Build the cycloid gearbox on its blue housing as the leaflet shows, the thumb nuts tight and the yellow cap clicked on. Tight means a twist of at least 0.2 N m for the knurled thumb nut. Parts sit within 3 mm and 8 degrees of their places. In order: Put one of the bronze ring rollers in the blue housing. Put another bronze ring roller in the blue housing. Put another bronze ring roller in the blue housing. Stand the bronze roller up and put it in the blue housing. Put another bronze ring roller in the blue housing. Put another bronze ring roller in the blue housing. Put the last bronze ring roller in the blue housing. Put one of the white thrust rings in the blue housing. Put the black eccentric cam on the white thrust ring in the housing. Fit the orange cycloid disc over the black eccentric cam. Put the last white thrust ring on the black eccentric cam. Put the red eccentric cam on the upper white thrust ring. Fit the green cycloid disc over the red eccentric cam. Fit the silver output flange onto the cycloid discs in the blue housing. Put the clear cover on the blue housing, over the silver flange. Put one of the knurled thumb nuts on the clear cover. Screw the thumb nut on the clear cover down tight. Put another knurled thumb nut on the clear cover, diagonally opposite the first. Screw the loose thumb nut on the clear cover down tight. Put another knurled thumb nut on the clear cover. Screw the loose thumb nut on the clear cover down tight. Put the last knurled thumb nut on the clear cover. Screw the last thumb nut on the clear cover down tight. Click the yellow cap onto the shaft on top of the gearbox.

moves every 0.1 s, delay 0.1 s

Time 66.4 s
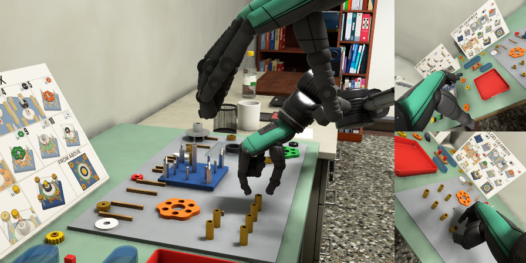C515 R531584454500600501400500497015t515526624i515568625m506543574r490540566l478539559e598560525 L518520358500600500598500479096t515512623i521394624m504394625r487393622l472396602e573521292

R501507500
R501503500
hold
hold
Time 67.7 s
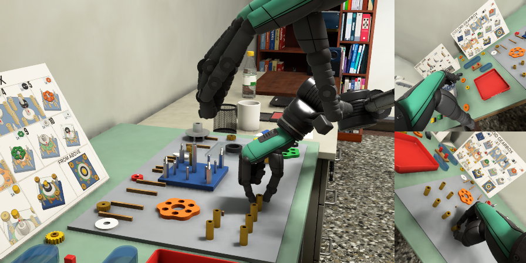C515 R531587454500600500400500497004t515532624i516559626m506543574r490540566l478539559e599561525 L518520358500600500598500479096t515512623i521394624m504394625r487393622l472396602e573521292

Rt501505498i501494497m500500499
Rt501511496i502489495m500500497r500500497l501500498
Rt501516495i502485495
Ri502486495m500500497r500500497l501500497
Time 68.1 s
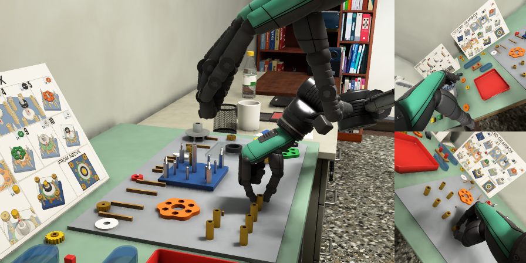C515 R531587454500600500400500497002t515533624i516557625m506544572r490540565l479539558e599561525 L518520358500600500598500479096t515512623i521394624m504394625r487393622l472396602e573521292

R500497500m500500497r500500497
R500488500t502513496m500500497r500500497l500500498
R500476500m500500497r500500497l500500498
R497465503500501500500m500500497r500500497l500500498
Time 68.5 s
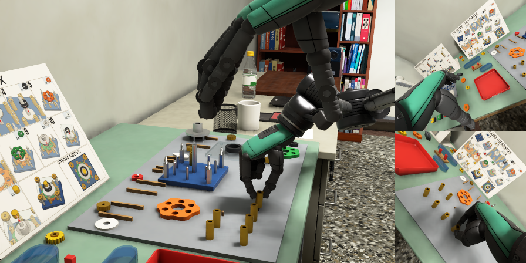C515 R531584454500600500400500497001t515534624i516557625m506544569r490540561l479540556e598561525 L518520358500600500598500479096t515512623i521394624m504394625r487393622l472396602e573521292

R492461508e487489498
R482468520500501500500m500500497r500501497l500501498e493489501
R472479531500502499500
R466484538500503499500
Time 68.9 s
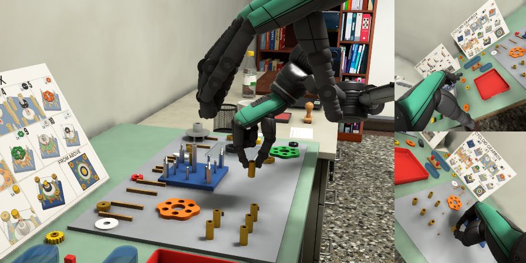C515 R526570460500600501400500498001t515534624i516556625m506544566r490540558l479540553e594556525 L518520358500600500598500479096t515512623i521394624m504394625r487393622l472396602e573521292

R463484540500503500500t502514495i503486494m500501498r499501499l500501498
R463484541500503501500t502515495i503485494m500501498
R463485541500503501500m500501498r500501499
R463485541500503501500r500502499l500501499
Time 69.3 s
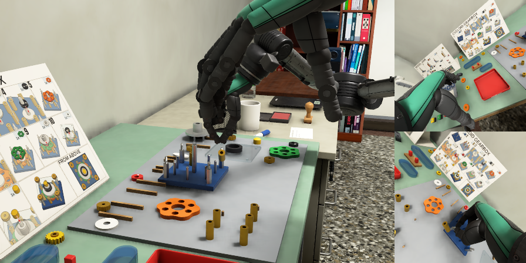C515 R510564477501600500400501502000t516540622i518550623m506545563r490541557l478541551e593551527 L518520358500600500598500479096t515512623i521394624m504394625r487393622l472396602e573521292

R463486541500503501500i501491496
R510503489500499500500t499498503i498503503m500498511r500498510l501497509
Rt499499502l501497509
Rt500500502i499501502m500499510
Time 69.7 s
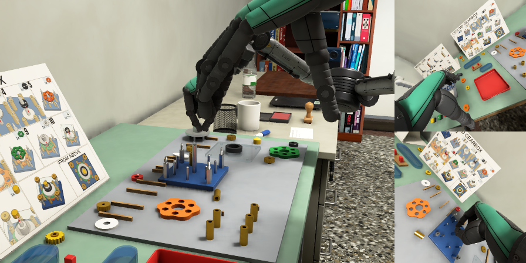C515 R506562482501600500400501503000t515539624i517552625m506543568r490541561l479540555e591548526 L518520359500600500598500479096t515512623i521394624m504394625r487393622l472396602e573521292

Rt500505500i500498500
Rt501506498i501493497m500501500r500501500
R500499499t501513496i502486495m500500497r500500497l500500498
R501493495t502518493i504481492l501500497
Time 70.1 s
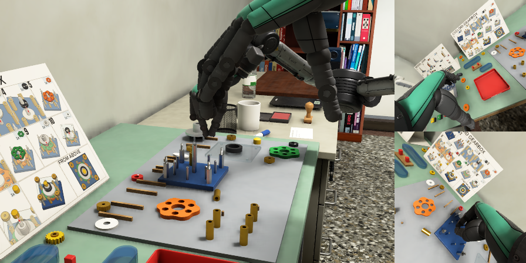C515 R507562481501600500400501503000t515540624i517552625m506544574r490540566l479539560e593549527 L518520359500600500598500479096t515512623i521394624m504394625r487393622l472396602e573521292

R502490488500501500500t502517494i503483493r500500498l501500498
R502498478t501507497i501493497l501500500
R502509469500502500500t501493499i499509500m500500502r500500502l500500502
R503516461t500485500i497520501m500500503
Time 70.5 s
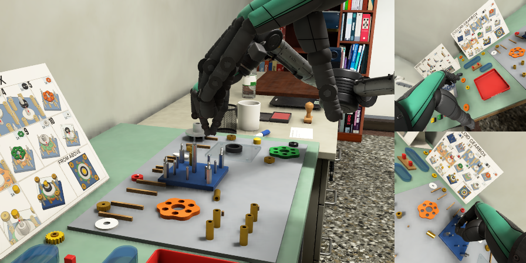C515 R507561474501600500400501504000t514541624i517551625m506543571r490540563l479539557e589549525 L518520358500600500598500479096t515512623i521394624m504394625r487393622l472396602e573521292

R504519456500502501500i498516500r500500502e482513480
R504520453500502501500t500489501l500500501e480514476
R504520453500503500500e480513475
R504519455i500501500
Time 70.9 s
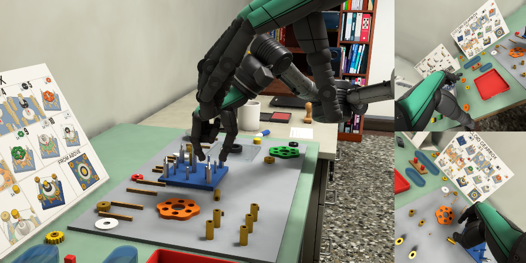C515 R508569456500600500400500508014t515527624i515567625m506543574r490540566l479539559e582554517 L518520358500600500598500479096t515512623i521394624m504394625r487393622l472396602e572521292

R504518458500502500500e483502479
R504517466e486498484
R503516475500501501500e491501488
R501515486
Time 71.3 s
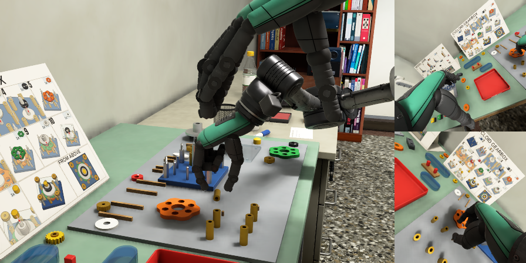C515 R509577439500600500401500510015t515525624i515568625m506543574r490540566l479539560e574555508 L518520358500600500598500479096t515512623i521394624m504394625r487393622l472396602e572521292

R501511494
R501506499
hold
R500500500
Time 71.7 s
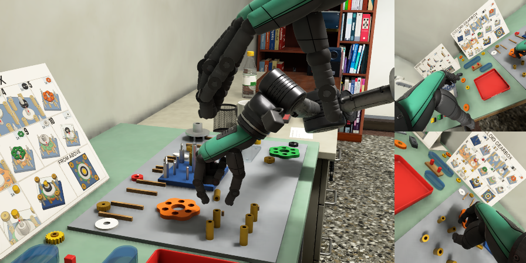C515 R510581437500600500401500511015t515525624i515568625m506543574r490540566l479539560e573557506 L518520358500600500598500479096t515512623i521394624m504394625r487393622l472396602e572521292

hold
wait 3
R500507500500501500500
R501514499
R501515500
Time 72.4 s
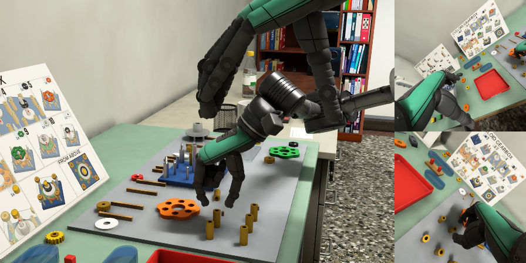C515 R510583437500600500401500511015t515525624i515568625m506543574r490540566l479539560e574557506 L518520358500600500598500479096t515512623i521394624m504394625r487393622l472396602e572521292

R500512500
R500507500
hold
hold
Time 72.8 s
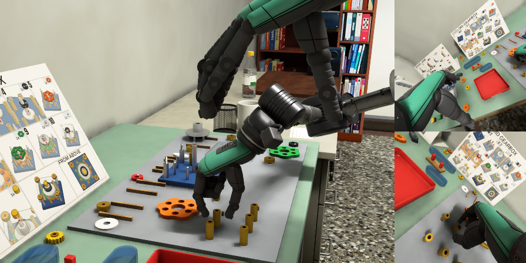C515 R510587437500600500401500511015t515525624i515568625m506543574r490540566l479539560e575559506 L518520358500600500598500479096t515512623i521394624m504394625r487393622l472396602e572521292

Rt500504500i500497500
Rt500506500i500495500
Ri500495500
Rt500505500i500495500
Rt500504500i501495500
Rt500504500i501495500
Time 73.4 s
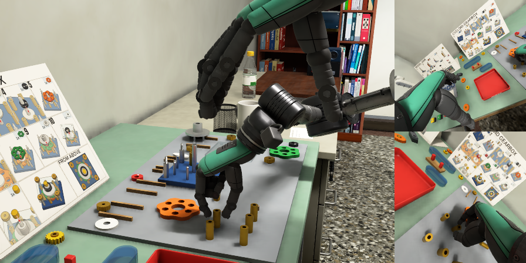C515 R510587437500600500401500512007t515531624i515563626m506543574r490540566l479539560e575559507 L518520358500600500598500479096t515512623i521394624m504394625r487393622l472396602e572521292

Rt500505500i501494500
Rt500503499i500497499
Rt501509497i501491497m500500498r500500499l500500499
Rt501515494i502485494m500500497r500500497l500500497
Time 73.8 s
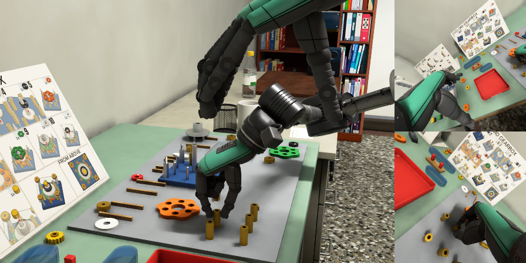C515 R510587437500600500401500512003t515534625i516559626m506543574r490540566l479539560e575559507 L518520358500600500598500479096t515512623i521394624m504394625r487393622l472396602e572521292

Rt502517494i503484494l501500497
Rt502517494i503483493m500500497r500500497
Rm500500497r500500497l501501497
Rm500500497
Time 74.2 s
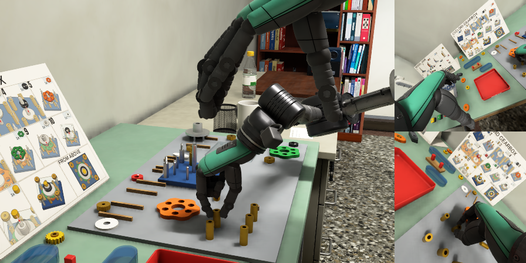C515 R510587437500600500401500512000t515535624i516558625m506543571r490540563l479539557e575559507 L518520358500600500598500479096t515512623i521394624m504394625r487393622l472396602e572521292

Rm500500497r500500497
R501498500m500500497r500500497l500500498
R501489501
R499478503m500500497r500501497l500500498
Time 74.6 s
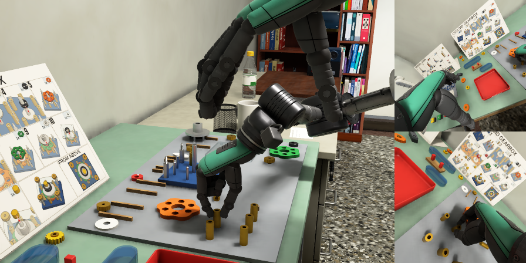C515 R510587437500600500401500512001t515535624i516558625m507544568r490540560l479540554e575559507 L518520358500600500598500479096t515512623i521394624m504394625r487393622l472396602e572521292

R496474513
R491477526
R487482540500501499500i503484494m500501498r499501499l500501499e512492519
R484486549
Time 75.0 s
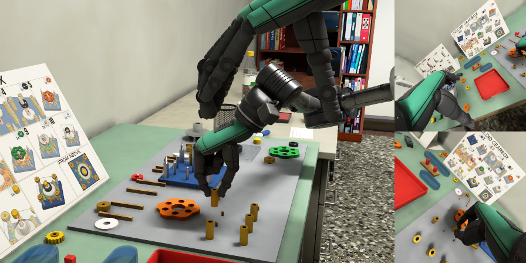C515 R508578442500600500401500512001t515535624i516558625m507544565r491541557l479540552e575555510 L518520358500600500598500479096t515512623i521394624m504394625r487393622l472396602e572521292

R483488552500501500500
R483488552500501500500t503517494r500502499l500501499
R483488552
R483488552500501500500
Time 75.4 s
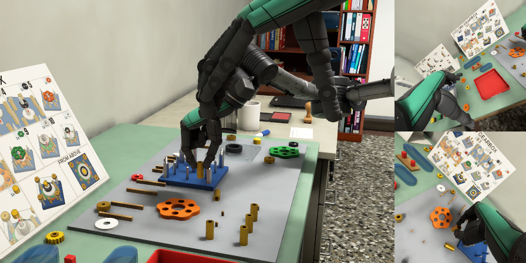C515 R501572464501600500401501513001t515535624i517558625m507545563r490542556l478541551e582551519 L518520358500600500598500479096t515512623i521394624m504394625r487393622l472396602e573521292

R483489552500502501500
R483489551
R484489548
R485492544500501500500
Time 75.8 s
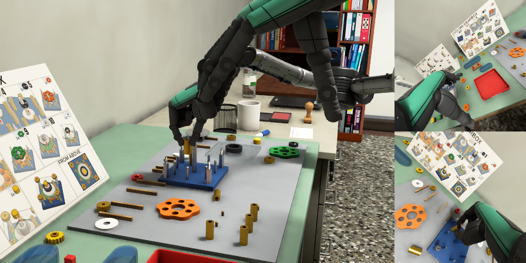C515 R494568486500600500401500515001t515535624i517558625m507545563r490543556l478542551e587547524 L518520358500600500598500479096t515512623i521394624m504394625r487393622l472396602e573521292

R489506533
R493519520
R497522510
R500517503e504509500
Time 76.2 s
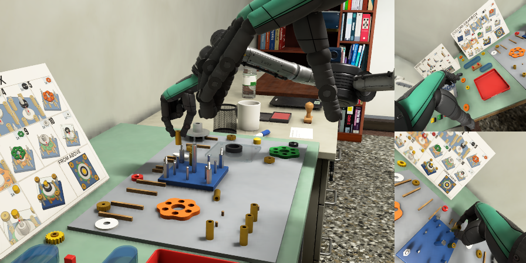C515 R489571501501600500401501516001t515535624i517558625m507545563r490543556l478542551e590546526 L518520358500600500598500479096t515512623i521394624m504394625r487393622l472396602e573521292

R501509500
hold
Rt504517494m500500499
hold
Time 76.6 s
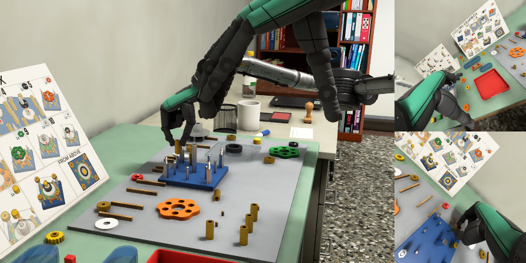C515 R489574501500600500401500516001t515535624i517558625m507545563r490543556l478542551e590548526 L518520358500600500598500479096t515512623i521394624m504394625r487393622l472396602e573521292

hold
hold
hold
R500500500501500501500
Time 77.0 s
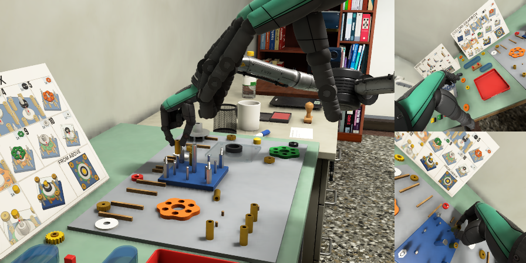C515 R489574501500600500401500516001t516535624i517558625m507545562r490543556l478542551e590548526 L518520358500600500598500479096t515512623i521394624m504394625r487393622l472396602e573521292

R500502499503500503500
R500504499503500503500
R500505499
R500505499
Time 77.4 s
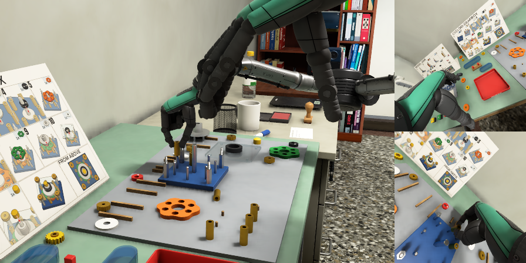C515 R489575501497600503401497516001t516535624i517558625m507545562r490543556l478542551e591549526 L518520358500600500598500479096t515512623i521394624m504394625r487393622l472396602e573521292

R500505500
R501505500
R501505500
R500505500
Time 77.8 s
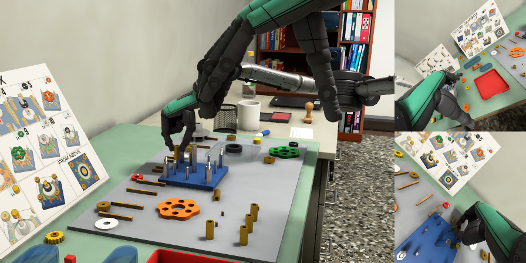C515 R489578501497600503401497516001t516535624i517558625m507545562r490543556l478542551e592549526 L518520358500600500598500479096t515512623i521394624m504394625r487393622l472396602e573521292

R500505500
R500506500
R500505500
R500505500
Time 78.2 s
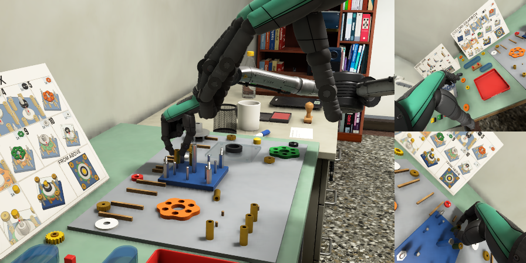C515 R489580501497600503401497516001t516535624i517558625m507545562r490543556l478542551e592550526 L518520358500600500598500479096t515512623i521394624m504394625r487393622l472396602e573521292

R500505500
R501505500
R501505500
R500504500
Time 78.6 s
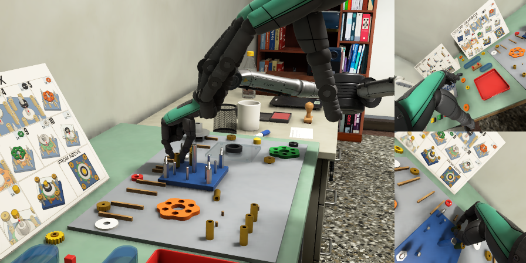C515 R489583501497600503401497516001t516535624i517558625m507545562r490543556l478542551e593551526 L518520358500600500598500479096t515512623i521394624m504394625r487393622l472396602e573521292

hold
hold
hold
Rt502509497i501492497
R500498500t500499500i500499500
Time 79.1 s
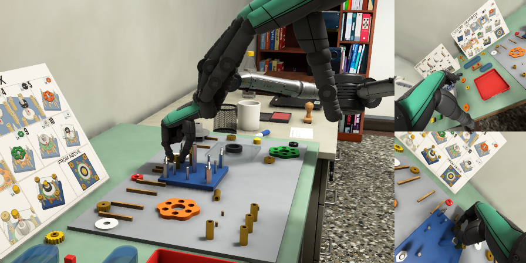C515 R489583501497600503401497516001t516535624i517558625m507545562r490543556l478542551e593551526 L518520358500600500598500479096t515512623i521394624m504394625r487393622l472396602e573521292

R500499500i500501500
R500498500t500499500i500502500
R501490500t500499500i500502500
R501477500t500498500i500502500
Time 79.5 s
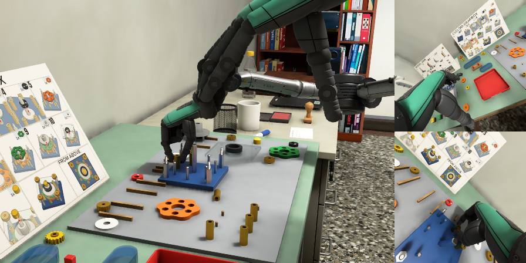C515 R489583501497600503401497516004t515533624i517560626m507545562r490543556l478542551e593551526 L518520358500600500598500479096t515512623i521394624m504394625r487393622l472396602e573521292

R500464500
R501456498i499501500m500500502r500499502l500499501
R506462491500499500500i499501500m500499507r500498506l500498505
R512475482t500498500i499503500m500499505r500498504l500498504
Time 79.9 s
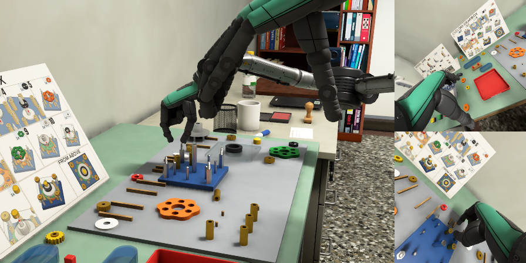C515 R489570501497600503401497516007t515531624i516562626m507545563r490543556l478542551e590547526 L518520358500600500598500479096t515512623i521394624m504394625r487393622l472396602e573521292

R519491472t500495500i499506500m500498505r500499507l501499506
R525503463499499499500m499500505r500499505
R529510458t500496500m499500505r500499505l501500504
R530511456499499499500m500501504r500500502
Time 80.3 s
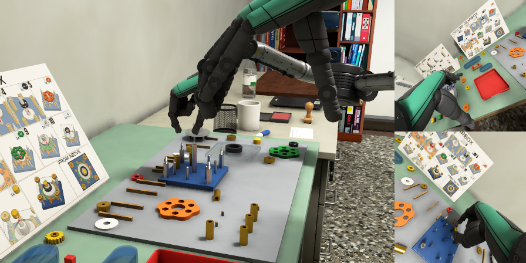C515 R496564490497600503401497514012t515528624i515567626m507543570r490541563l479539557e591546527 L518520358500600500598500479096t515512623i521394624m504394625r487393622l472396602e572521292

R531512455r500500501
R531511455499499498500m500500502e494512492
R530511455
R530511456499499499500
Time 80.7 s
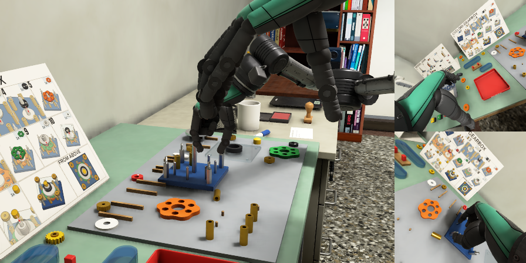C515 R509569470498600502401498513015t515526624i515568626m507544574r490540566l479539559e590549525 L518520358500600500598500479096t515512623i521394624m504394625r487393622l472396602e572521292

R530511456499499499500
R529511458
R524510463500499499500
R519511471499499499500e488499490
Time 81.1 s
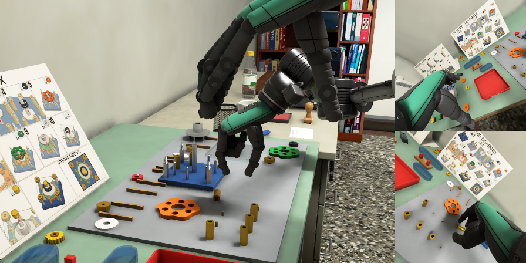C515 R522574452499600501401499512015t515526624i515568626m506543574r490540566l479539559e585554520 L518520358500600500598500479096t515512623i521394624m504394625r487393622l472396602e573521292

R512513482e494496497
R506513493e499500499
R502507498e501503499
hold
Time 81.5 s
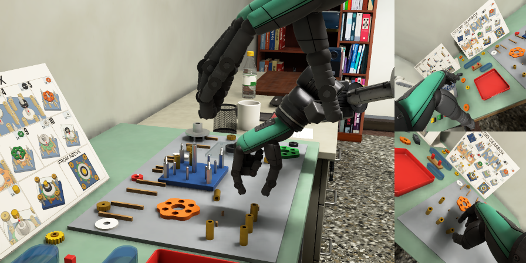C515 R527579443500600500401500512015t515526624i515568626m506543574r490540566l479539559e582554517 L518520358500600500598500479096t515512623i521394624m504394625r487393622l472396602e572521292

R500500500
hold
hold
hold
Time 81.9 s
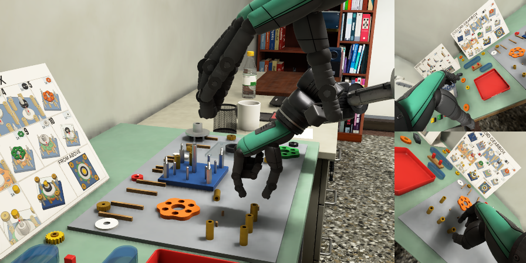C515 R527580443500600500401500511015t515526624i515568626m506543574r490540566l479539559e582555517 L518520358500600500598500479096t515512623i521394624m504394625r487393622l472396602e572521292

hold
R501508500
R502516499
R502517500
R501513500500499500500
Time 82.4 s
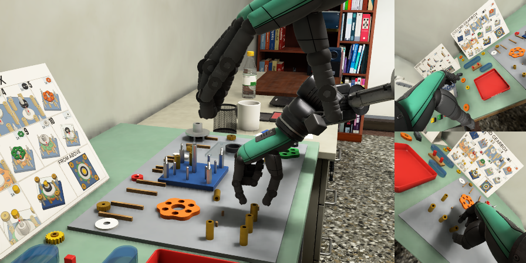C515 R528584443500600500401500511015t515526624i515568626m506543574r490540566l479539559e583556517 L518520358500600500598500479096t515512623i521394624m504394625r487393622l472396602e572521292

R500507500
hold
R500500500
Rt500503500i500496500
Rt500505500i500494500
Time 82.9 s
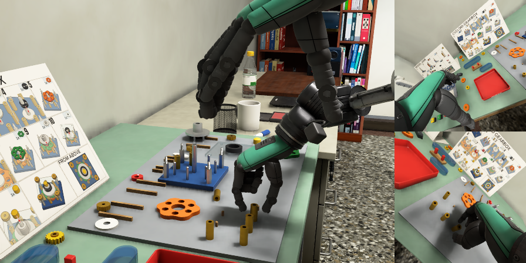C515 R528587443500600500401500511015t515526624i515568626m506543574r490540566l479539559e584557518 L518520358500600500598500479096t515512623i521394624m504394625r487393622l472396602e572521292

Ri500494500
Rt500504500i501493500
Rt500504500i501493500
Ri501493500
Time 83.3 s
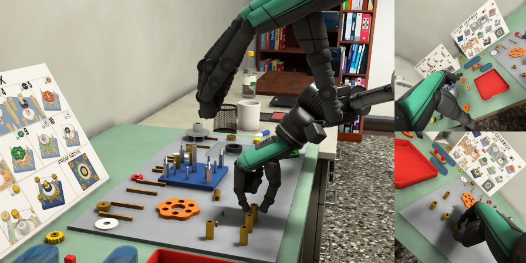C515 R528587443500600500401500511006t515531624i516561626m506543574r490540566l479539559e584557518 L518520358500600500598500479096t515512623i521394624m504394625r487393622l472396602e572521292

Rt500504500i501493500
Rt500503499i501494498
Rt501509497i502488495m500500498r500500498l500500499
Rt501516494i503483492m500500497r500500497l500500497
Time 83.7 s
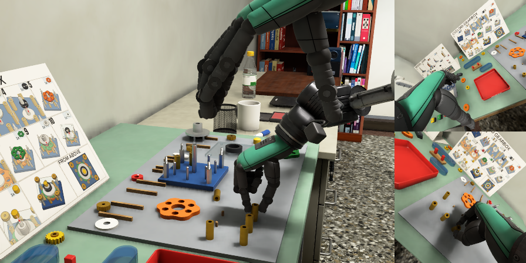C515 R528587443500600500401500511003t515532625i516557627m506543574r490540566l479539559e584557518 L518520358500600500598500479096t515512623i521394624m504394625r487393622l472396602e572521292

Rt502518494i503483493
Rm500500497r500500497
Ri502483493m500500497r500500497l501501498
Rm500500497l501501498
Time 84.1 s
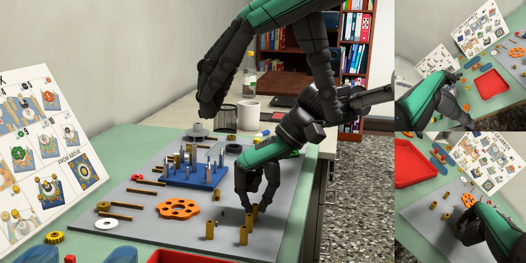C515 R528587443500600500401500511001t514534624i518557626m506543571r490540562l479539556e584557518 L518520358500600500598500479096t515512623i521394624m504394625r487393622l472396602e572521292

Rt504516495m500500497r500500497l501501498
R501498500m500500497l500500498
R500488500m500500497r500501497l500500498
R498478503
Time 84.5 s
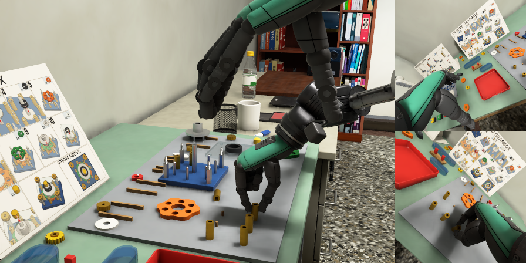C515 R528587443500600500401500511002t515534624i516556626m506544567r490540559l479540553e584557518 L518520358500600500598500479096t515512623i521394624m504394625r487393622l472396602e572521292

R491475512500501500500m500500497l500501498
R481477523r499501498
R472483533
R466488540500501500500m500501498r499501499l500501499
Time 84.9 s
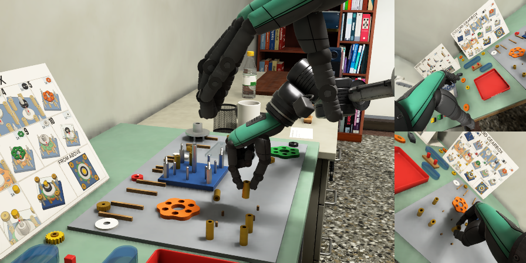C515 R522577449500600500401500512002t515534624i516556626m506544564r490542557l479541551e584552520 L518520358500600500598500479096t515512623i521394624m504394625r487393622l472396602e572521292

R464489543
R464489543500501500500
R464490542500501500500
R464490542
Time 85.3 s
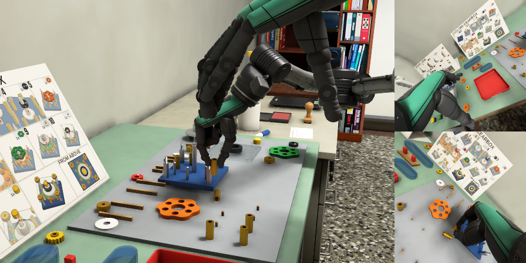C515 R507573468501600500401501513002t515534624i516556626m506545563r490542556l478542551e588548524 L518520358500600500598500479096t515512623i521394624m504394625r487393622l472396602e572521292

R465490542500501501500
R466491540500502501500
R471498534
R478507526
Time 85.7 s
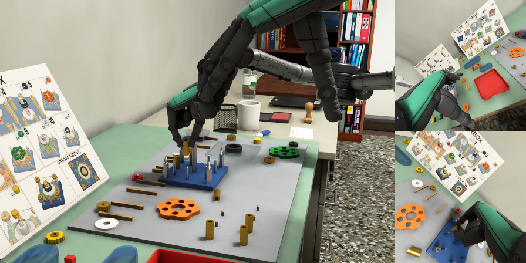C515 R492569485501600499401501515002t515534624i516556626m506545563r490542556l478542551e587544525 L518520359500600500598500479096t515512623i521394624m504394625r487393622l472396602e572521292

R488512514
R496514505
R500509500
hold
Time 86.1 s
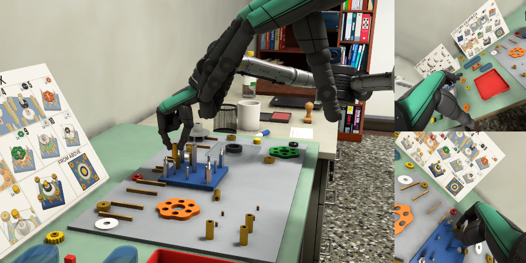C515 R488574491500600500401501515002t515534624i516556626m506545563r490542556l478542551e586545524 L518520358500600500598500479096t515512623i521394624m504394625r487393622l472396602e572521292

hold
R500500500
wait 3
R500500500
R500502500498500501500
